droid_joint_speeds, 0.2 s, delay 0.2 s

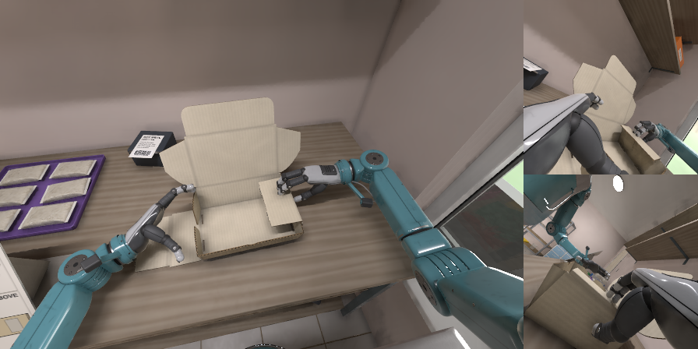R joints 30 24 -7 74 104 -84 -84, 487 -163 77, 8 67 -74, 9 74 67, 51, tips 15 14 125, 21 80 126, 5 79 125. L joints 8 26 -15 96 118 -46 -14, 436 91 112, -15 -98 -10, -97 17 -18, 96, tips 15 36 106, 21 -130 107, 4 -131 108. Torso joints 302. Base. Head -11 48. Camera 147 -15 556, 66 -13 -74, -20 -98 0

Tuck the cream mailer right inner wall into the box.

[0.00, 0.00, 0.00, 0.01, 0.00, 0.00, 0.00, 0.50, 0.000, 0.000, 0.000, 0.000, 0.000, 0.000, 0.000, 0.000, 0.000, 0.09, -0.13, -0.06, -0.23, -0.06, -0.03, -0.15, 0.00, 0.000, 0.000, 0.000, 0.000, 0.000, 0.000, 0.000, 0.000, 0.000, 0.000, 0.000, 0.000, 0.00, 0.00, 0.00]
